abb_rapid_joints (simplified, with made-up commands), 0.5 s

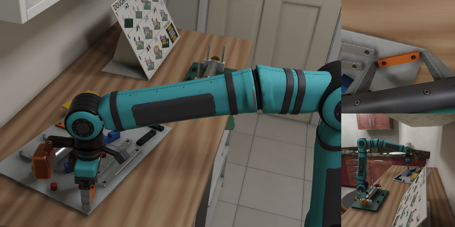R joints -28 4 100 0 75 0, 622 297 29, 0 0 -100, -47 88 0, 88. Camera 91 934 807, 38 -74 -55, -87 -49 6
MoveAbsJ [-27.9,4.2,100.4,-0.1,75.0,-0.1], v10, fine, tool0;
g_MoveTo 88.3;

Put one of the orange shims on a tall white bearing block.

MoveAbsJ [-27.9,4.5,101.0,-0.1,74.2,0.0], v20, fine, tool0;
g_MoveTo 48.3;
